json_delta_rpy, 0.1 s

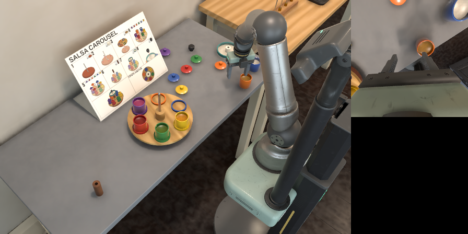R 380 -216 90, 0 0 -100, -55 -83 0, 68. Base. Camera -180 816 1203, 42 -47 -78, -74 -67 0

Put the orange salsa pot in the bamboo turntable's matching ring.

{"arm": {"position": {"x": -4.9, "y": -11.4, "z": -1.4}, "rotation": {"roll": 0.0, "pitch": 0.0, "yaw": -1.3}}}
